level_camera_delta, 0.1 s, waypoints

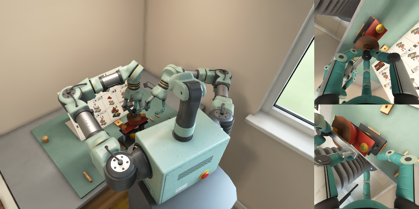R 13 803 846, -41 82 -40, 58 57 57, 55, tips 0 -35 137, 30 18 137, -31 18 137. L -71 744 783, 1 100 0, -93 1 -37, 21, tips 0 18 147, 15 -10 147, -17 -9 147. Base. Camera 986, 4 67 75, 100 -6 0

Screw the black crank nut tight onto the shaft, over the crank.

R500500500500501500501t500499499i500500500m500500500 L500500500501567500482t500480489i479514485m523513485 B500500500
